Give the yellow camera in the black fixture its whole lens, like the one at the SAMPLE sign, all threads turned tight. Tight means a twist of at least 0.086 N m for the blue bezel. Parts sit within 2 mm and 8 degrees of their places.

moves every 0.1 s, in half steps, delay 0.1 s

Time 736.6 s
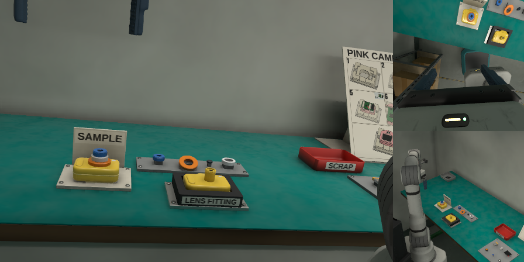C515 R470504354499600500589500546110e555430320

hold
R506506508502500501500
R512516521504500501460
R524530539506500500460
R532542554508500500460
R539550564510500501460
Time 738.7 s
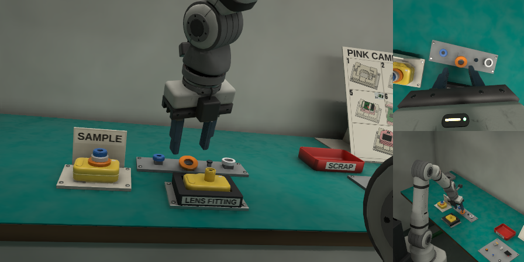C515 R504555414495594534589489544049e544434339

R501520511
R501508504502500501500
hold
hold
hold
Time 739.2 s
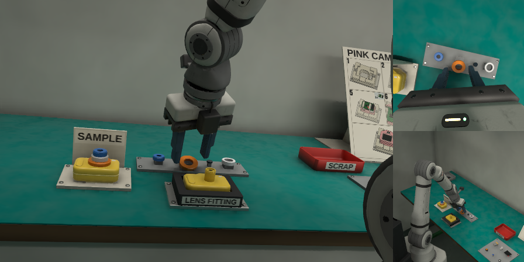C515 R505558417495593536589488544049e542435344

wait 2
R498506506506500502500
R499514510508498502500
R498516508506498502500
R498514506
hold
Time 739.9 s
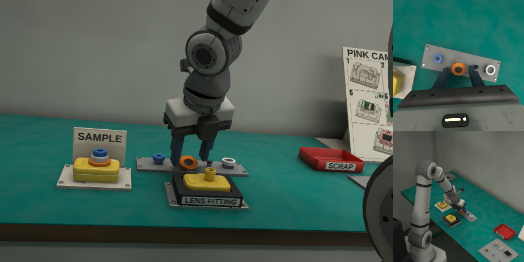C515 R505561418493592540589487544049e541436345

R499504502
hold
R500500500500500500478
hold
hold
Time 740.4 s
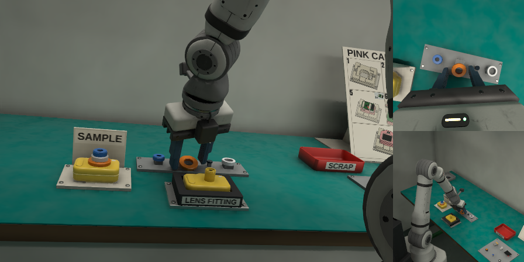C515 R504562418493591540589487544047e540436346

hold
hold
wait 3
R503492499494502498500
R504484495487502496500
R504474489479500494500
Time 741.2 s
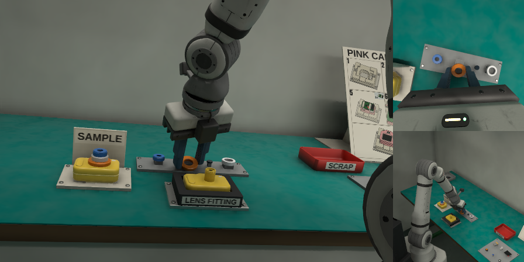C515 R505561418494592539589487544035e540436346

R504468480473500492500
R504466474469500492500
R506468468467500492500
R510474461466502489500
R512480455466502489500
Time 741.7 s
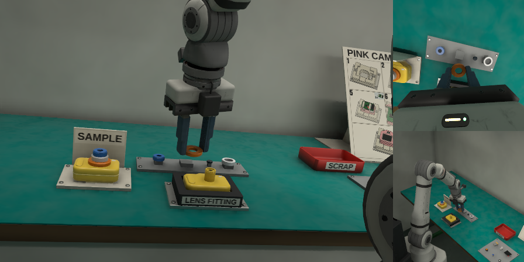C515 R506553413500599515588492546035e542435344

R513488452468502490500
R513494452468500490500
R512498455469500491500
R512502462473502492500
R509502471481502494500
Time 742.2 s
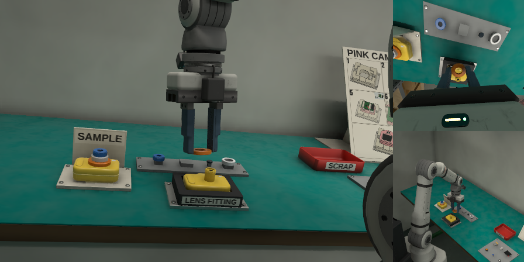C515 R509550400510598486588498547035e541436346

R506500481489500496500
R503500490494500498500
hold
hold
hold
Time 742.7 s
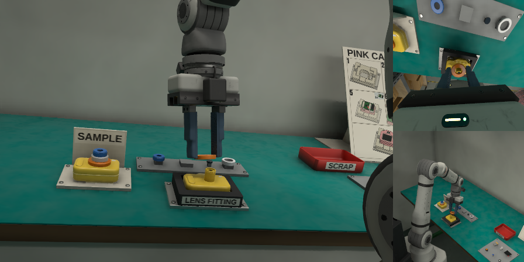C515 R510551396513596475589500546035e540437348

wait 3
R507502485
R512504474
R511506476
R509506484
R504508493
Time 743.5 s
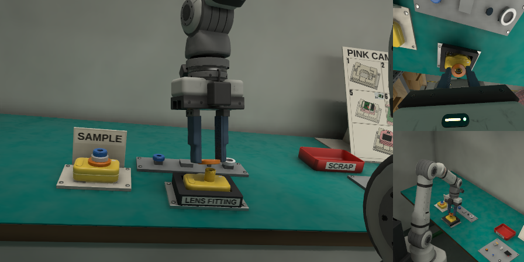C515 R512552392513596476589500546035e542436346

R501508496
R501506498502500501500
R503502497507500504500
R503500497516500509500
R501500498526500512500
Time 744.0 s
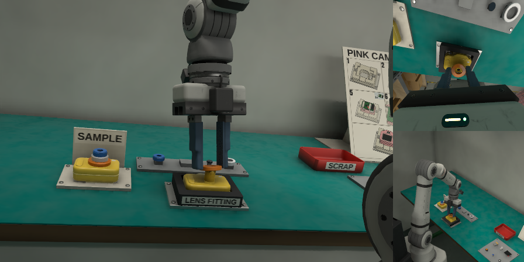C515 R513553391511597478589500546035e542435345

R500502500531500516500
R500502500529500515500
R500502500518500510500
hold
hold
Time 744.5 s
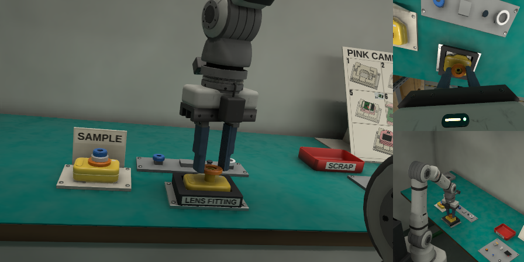C515 R513554390500600500589500546035e549432334

hold
R500510500
R500520500
R500520500
R500514500
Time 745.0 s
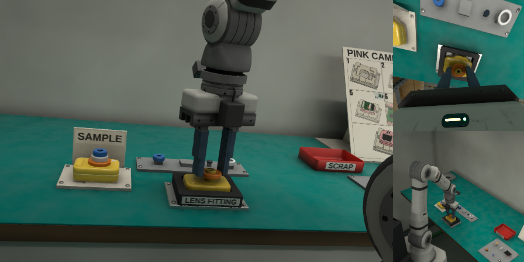C515 R513556391500600500589500546035e548432335

R500508500
hold
hold
R500500500498500499510
R500498500498500499509
hold
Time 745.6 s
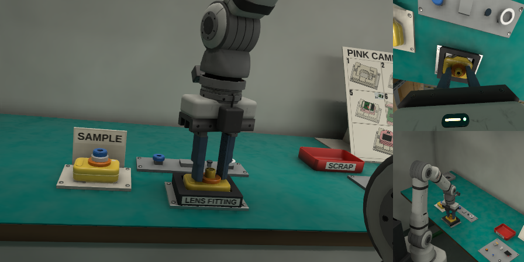C515 R513558391500600500589500546035e547433336

R500494500
R501480503500496500500
R503466509500492500500
R511466533500490500500
R520474558500488500495
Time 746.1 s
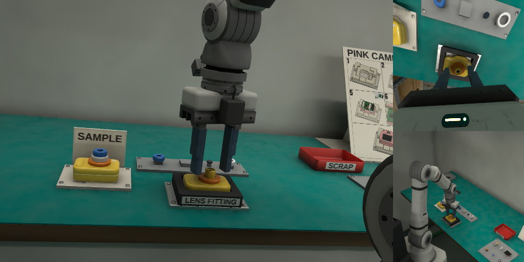C515 R513554391500600500587500549044e549432334

R526488579500486500500
R529498589500484500500
R530504591500484500500
R529506589502484501500
R526512577503486499500
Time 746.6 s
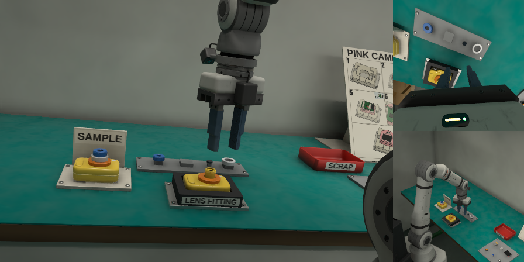C515 R520551412500600499580501560039e548435345

R521522561501488498500
R512528537500492500500
R505526516502494501500
R501514503
hold
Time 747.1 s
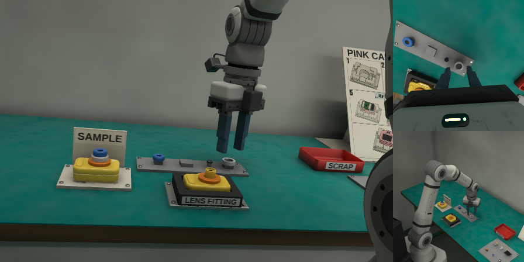C515 R524556425500600500574500567039e546439357

hold
R500500500
hold
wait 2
R500512500
R500524500
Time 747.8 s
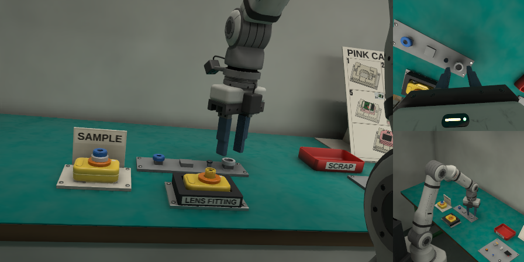C515 R524557426500600500574500568039e546439357

R500524500
R500516500
R500510500
hold
hold
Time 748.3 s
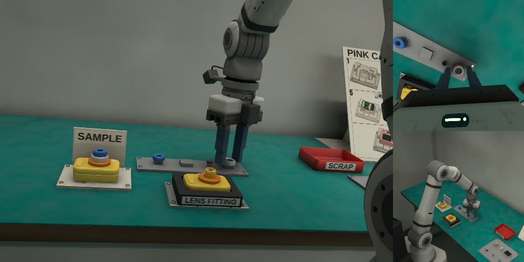C515 R524562426500600500574500568039e545441360

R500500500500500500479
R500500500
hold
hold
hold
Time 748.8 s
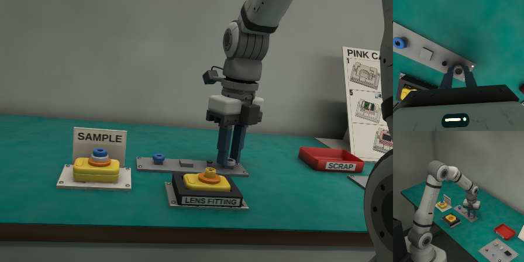C515 R524562426500600500574500568026e545441361

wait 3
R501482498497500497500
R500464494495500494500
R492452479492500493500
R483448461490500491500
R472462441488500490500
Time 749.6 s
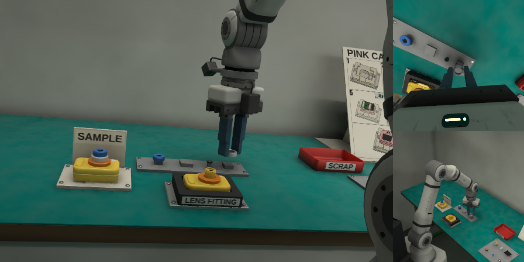C515 R524556424503600497574500568027e545439357

R466482427486500490500
R463498422485500487500
R462502421487500488500
R464502426488500490500
R471500437490500493500
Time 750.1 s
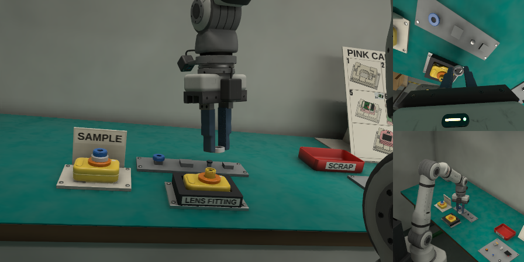C515 R515551405514598486574499568026e542437349

R479502454491500495500
R486502471493500496500
R494500486
hold
hold
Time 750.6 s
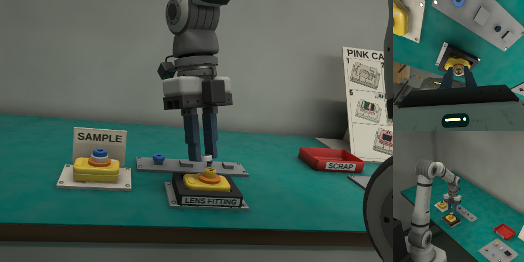C515 R510551394519596480574500568026e539436347

hold
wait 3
R506502494
R513504485
R514506483
R510506488
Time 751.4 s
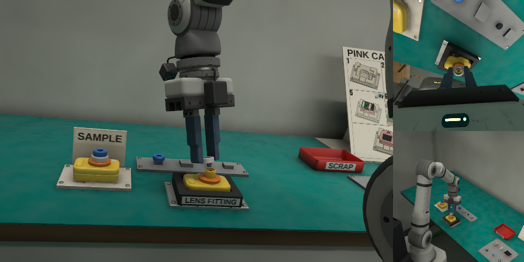C515 R511552392519596480574500568026e540436346

R506508494
R503508497
R503506499501500503500
R503504499506500506500
R501500498515500513500
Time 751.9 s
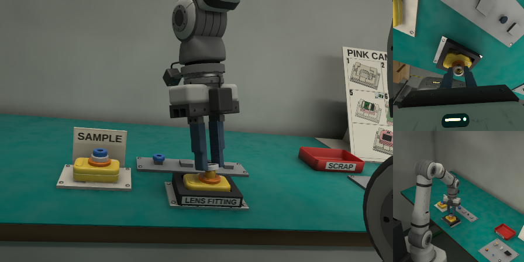C515 R513554391518596480574500568026e541436345

R501500498521500519500
R500502500525500522500
R500504500523500522500
R500502500515500513500
hold
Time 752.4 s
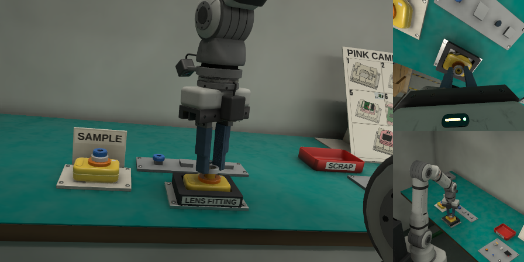C515 R513554390502600497573500568026e548432335

hold
R500504500
R500510500
R500512500
R500510500
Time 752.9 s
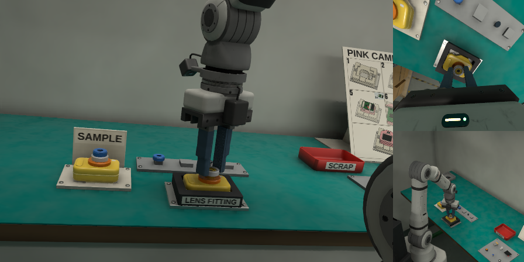C515 R513555391500600500574500568026e548432335

hold
hold
R500502500500500500510
R500500500500500500508
hold
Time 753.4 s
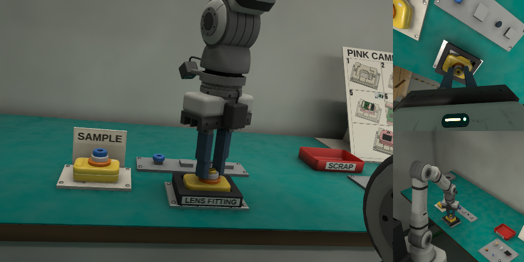C515 R513556391500600500573500568027e548432335

R500496500
R501484504
R500470513
R501470536
R504478560500500500490
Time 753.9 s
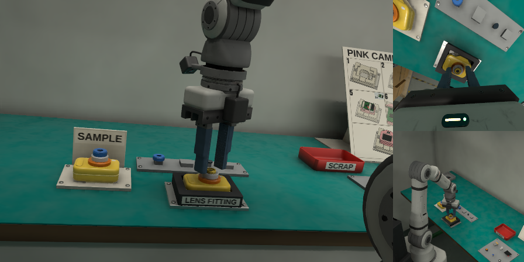C515 R513553392500600500573500568034e549432334

R505492579
R505500585
R506504588
R505506585
R505518571
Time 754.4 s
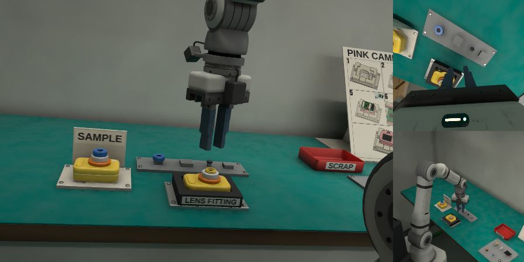C515 R514551412500600500573500568024e545435346

R504530554
R501532530
R501526511
R502516501
hold
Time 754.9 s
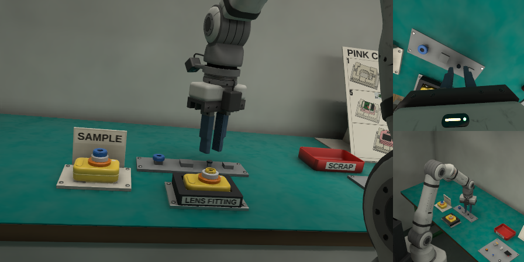C515 R515557424500600500573500568024e542440358

R500500500
hold
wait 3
R500508500
R500518500
R500520500
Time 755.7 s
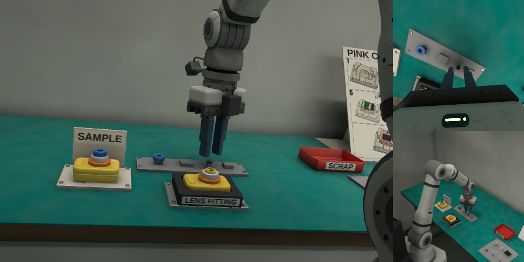C515 R515559424500600500573500568024e542440359

R500516500
R500508500
R500504500
hold
R500500500499500502485
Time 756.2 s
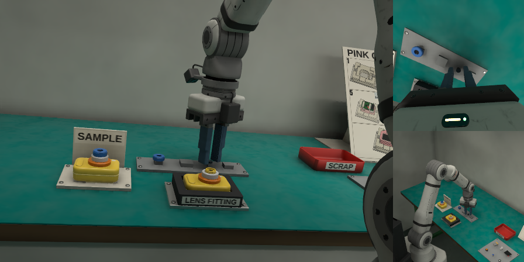C515 R515562424500600500573500568024e541442361

hold
hold
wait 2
R500498500500500500497
R500498500500500500497
R500500500500500500497
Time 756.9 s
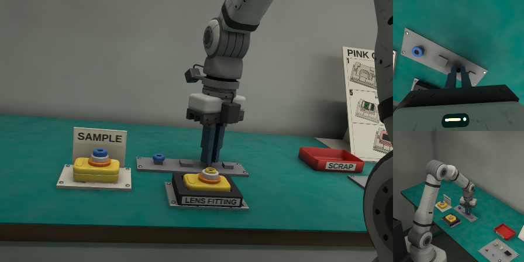C515 R515562424500600500573501568011e541442361

hold
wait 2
R499478497
R499458491
R498444466
R496448440
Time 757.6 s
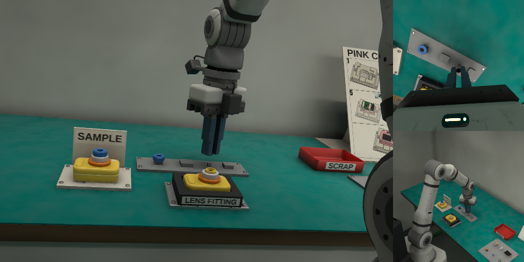C515 R515556423499600500573500568011e542440358

R491466414
R490490398
R490502403
R492502416
R494502438
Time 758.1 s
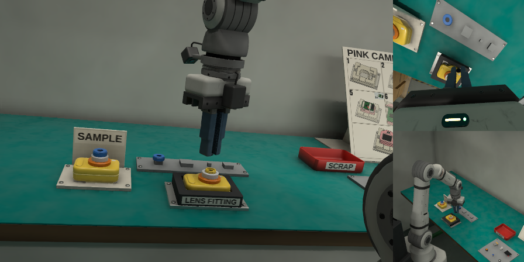C515 R512551399500600500573500568011e547433339

R496502459
R498502480
hold
hold
hold
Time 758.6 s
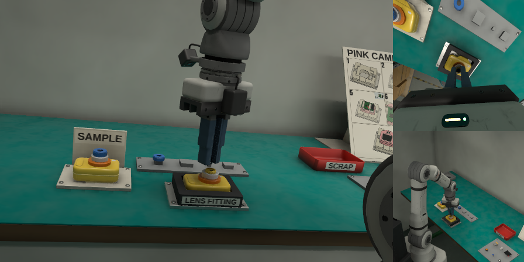C515 R512551392499600500573501568011e549432333

hold
R500500500501500498500
hold
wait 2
R501500498
R504502495
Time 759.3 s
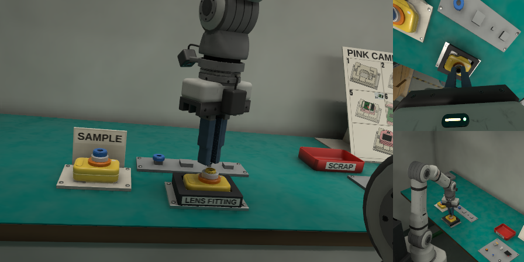C515 R512551392500600500574500568011e549432333

R506504494
R506506495
R503506497
R501506498
R501506498
